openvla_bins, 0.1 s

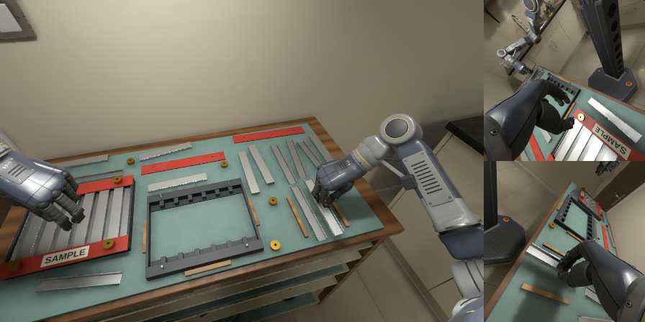R 226 105 623, 0 69 72, -99 11 -11, 0, tips 15 41 124, 23 52 125, 7 54 125, -10 40 61, -21 39 55. L -342 109 442, 1 69 72, -97 -17 17, 31, tips 15 -22 125, 24 -66 126, 6 -70 126, -10 -40 66, -21 -39 60. Base. Camera 1456, 0 -69 -72

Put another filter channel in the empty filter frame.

120 127 127 128 144 147 0 128 128 128 128 128 128 128 128 128 128 128 127 128 128 128 126 138 129 129 148 149 38 128 125 128 128 128 128 128 128 128 128 128 128 128 128 128 128 128 128
